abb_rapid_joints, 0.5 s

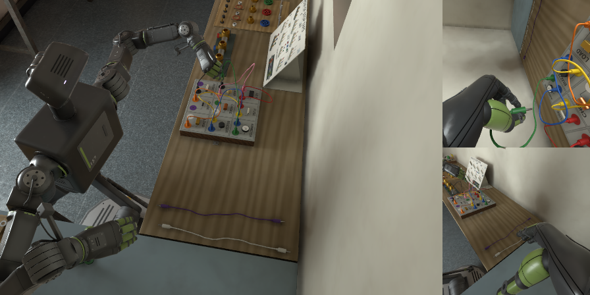R joints 72 74 -24 106 -52 98 -162, 322 -278 378, -31 38 -87, 77 64 1, 96, tips 15 -12 123, 21 106 124, 4 106 125, -13 107 122, -28 104 102. L joints 117 117 -96 110 119 -63 -96, 356 507 238, 70 20 -69, -34 94 -6, 1, tips 15 -36 125, 16 -59 126, 7 -44 64, -10 -43 57, -22 -42 52. Torso joints 396. Base. Camera 698 -531 1247, -18 56 -81, 94 33 2
T_ROB_R: MoveAbsJ [71.6,73.8,-24.1,105.9,-52.3,97.6,-162.4], vmax, fine, tool0;
T_ROB_R: g_MoveTo 96.0;
T_ROB_R: Set_thumb [15.0,-12.1,123.1];
T_ROB_R: Set_index [21.1,105.7,124.2];
T_ROB_R: Set_middle [4.0,106.3,125.3];
T_ROB_R: Set_ring [-12.5,106.7,121.6];
T_ROB_R: Set_little [-28.1,104.4,102.2];
T_ROB_L: MoveAbsJ [117.4,117.5,-96.2,109.6,118.9,-62.7,-95.7], vmax, fine, tool0;
T_ROB_L: g_MoveTo 1.1;
T_ROB_L: Set_thumb [14.7,-35.5,124.8];
T_ROB_L: Set_index [15.7,-58.8,125.6];
T_ROB_L: Set_middle [6.9,-44.5,63.7];
T_ROB_L: Set_ring [-9.9,-43.3,56.9];
T_ROB_L: Set_little [-21.9,-41.8,51.7];
Set_torso [396.1];
Set_base [0.0,0.0,0.0];

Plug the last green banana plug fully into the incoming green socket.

T_ROB_R: MoveAbsJ [71.1,74.1,-24.1,106.1,-52.2,97.2,-162.7], vmax, fine, tool0;
T_ROB_R: Set_thumb [14.9,-12.0,123.1];
T_ROB_R: Set_index [21.1,105.6,124.3];
T_ROB_L: MoveAbsJ [120.4,122.8,-104.1,104.2,120.6,-64.0,-108.1], vmax, fine, tool0;
T_ROB_L: g_MoveTo 0.0;
T_ROB_L: Set_thumb [15.3,-45.1,122.0];
T_ROB_L: Set_index [17.0,-50.3,123.1];
T_ROB_L: Set_middle [6.8,-45.0,63.2];
T_ROB_L: Set_ring [-9.9,-43.4,56.8];
T_ROB_L: Set_little [-21.9,-41.9,51.6];
Set_torso [397.9];
Set_base [-0.1,0.2,0.0];
